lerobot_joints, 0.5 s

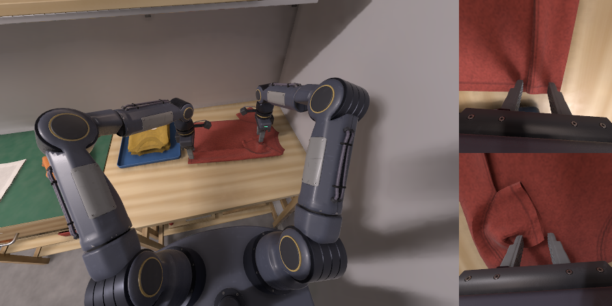R joints 3 49 2 73 -24 65 -76, 562 -236 827, -9 0 -100, 99 -6 -9, 40. L joints 5 55 33 82 -47 71 -49, 514 89 827, -10 1 -99, -99 6 10, 40. Torso joints 448. Base. Head -9 54. Camera 46 -11 1451, 57 -9 -82, -15 -99 0
{"right_j1.pos": 3.1, "right_j2.pos": 48.6, "right_j3.pos": 2.4, "right_j4.pos": 72.8, "right_j5.pos": -24.0, "right_j6.pos": 65.5, "right_j7.pos": -75.9, "right_grip.pos": 36, "left_j1.pos": 5.4, "left_j2.pos": 54.6, "left_j3.pos": 33.0, "left_j4.pos": 82.2, "left_j5.pos": -46.8, "left_j6.pos": 71.0, "left_j7.pos": -49.2, "left_grip.pos": 37, "t1.pos": 447.6, "forward.pos": 0.0, "left.pos": 0.0, "turn_left.pos": 0.0, "pan.pos": -8.5, "tilt.pos": 54.4}

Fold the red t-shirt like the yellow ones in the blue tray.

{"right_j1.pos": 3.2, "right_j2.pos": 51.8, "right_j3.pos": 2.5, "right_j4.pos": 67.0, "right_j5.pos": -24.9, "right_j6.pos": 63.0, "right_j7.pos": -76.6, "right_grip.pos": 36, "left_j1.pos": 4.6, "left_j2.pos": 55.1, "left_j3.pos": 31.8, "left_j4.pos": 80.0, "left_j5.pos": -50.1, "left_j6.pos": 66.6, "left_j7.pos": -49.3, "left_grip.pos": 37, "t1.pos": 447.6, "forward.pos": 0.1, "left.pos": -0.2, "turn_left.pos": 0.0, "pan.pos": -8.7, "tilt.pos": 54.3}
